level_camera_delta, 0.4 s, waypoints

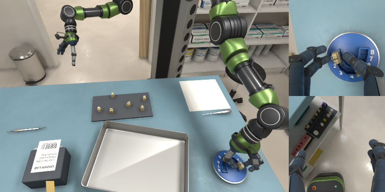R -427 662 873, -33 87 -36, -71 1 70, 126, tips 0 -75 146, 12 74 147, -12 74 147. L 372 655 254, 21 94 -27, -97 24 10, 29, tips 0 21 145, 12 -30 146, -12 -20 147. Base. Camera 703, 2 75 66, 100 -3 0

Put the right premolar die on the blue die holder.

R500500500500500500500 L499490500500500500498t500499500i500500500m500501500 B500500500
